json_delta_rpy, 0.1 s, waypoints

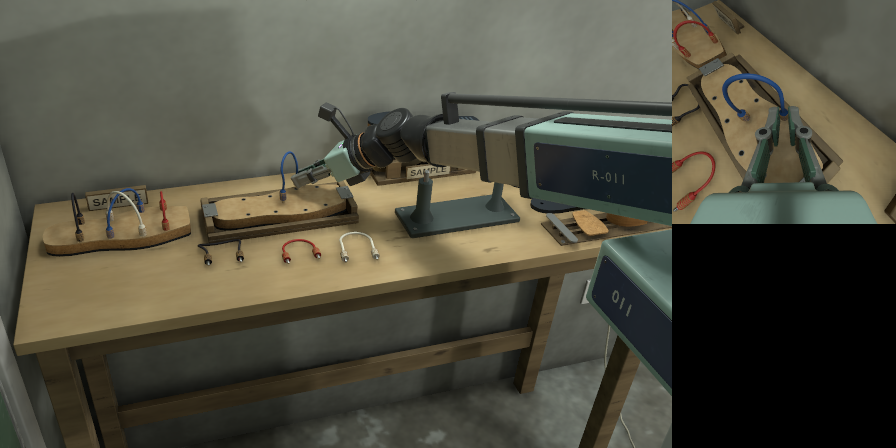R 375 -681 62, 65 -51 -56, -62 -78 0, 11. Camera 622 396 713, -23 -79 -57, -96 27 2

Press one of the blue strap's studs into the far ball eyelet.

{"arm": {"position": {"x": 0.0, "y": 0.0, "z": -6.0}, "grip": 0.00}}
